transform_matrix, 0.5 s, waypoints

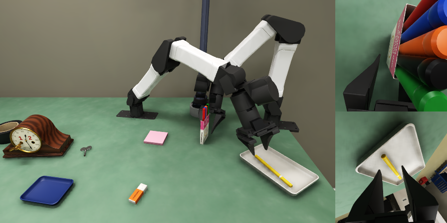R 303 212 44, 29 45 -84, -37 87 33, 40. L 192 42 31, 49 -14 -86, -24 -97 2, 40. Camera 871 71 464, -86 -23 -46, -23 97 -5
right matrix: -0.882 -0.372 0.289 0.303 -0.217 0.866 0.451 0.212 -0.418 0.335 -0.845 0.044; gripper: 0.040
left matrix: 0.839 -0.238 0.490 0.192 -0.196 -0.971 -0.135 0.042 0.508 0.017 -0.861 0.031; gripper: 0.040

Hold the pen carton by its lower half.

right matrix: -0.995 0.092 0.025 0.295 0.095 0.929 0.357 0.152 0.010 0.358 -0.934 0.078
left matrix: 0.802 -0.329 0.498 0.170 -0.268 -0.944 -0.191 0.055 0.533 0.020 -0.846 0.062
